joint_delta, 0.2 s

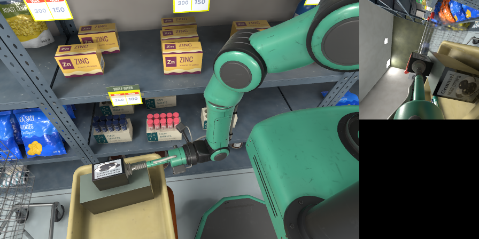R joints -54 64 54 67 -44 -92 -114, 183 485 908, -14 99 -2, 34 3 -94, 0. Torso joints 824. Camera -94 363 1480, 61 -7 -79, -12 -99 0

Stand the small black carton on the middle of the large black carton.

R500514497487500501501500
